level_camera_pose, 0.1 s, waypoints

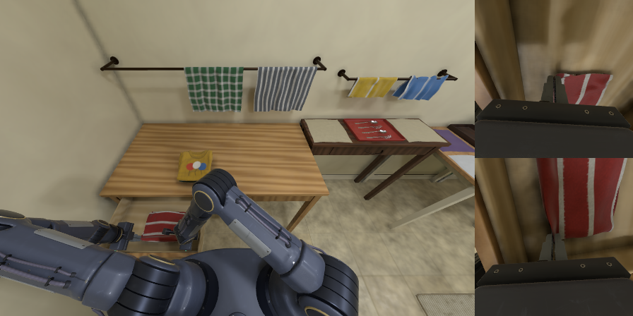R -236 858 217, -17 98 14, 2 -14 99, 3. L -495 859 216, 20 97 14, -3 -14 99, 2. Base. Head 0 49. Camera 1597, 0 75 66, 100 0 0
R441715304483598514502486599003 L376715304520597514497486599002 B500500500 E500500

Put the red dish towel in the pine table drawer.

R441714304483598513502487599006 L376714304521597513497487599012 B499500500 E499500
